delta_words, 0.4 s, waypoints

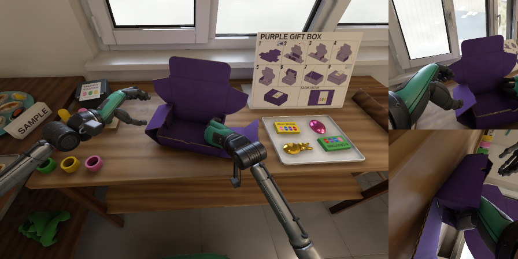R 97 468 401, 31 51 80, -95 9 31, 0, tips 17 42 123, 23 54 124, 1 51 125, -13 49 122, -28 50 109. L -153 356 393, 63 66 40, -6 56 -83, 65, tips 15 -7 124, 21 -87 125, 4 -87 125, -12 -87 121, -28 -90 109. Base. Head -3 40. Camera 502, 1 75 66, 100 -1 0

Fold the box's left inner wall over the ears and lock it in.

R down 8 near 1 tipaway 1 tipright 1t503534480i497482491m503488493r501496498 L left 22 down 22 away 14 tipaway 1 cw 1 tipright 4 open 5t499503500i500498500m500498500r500498500l500499500 B500500500
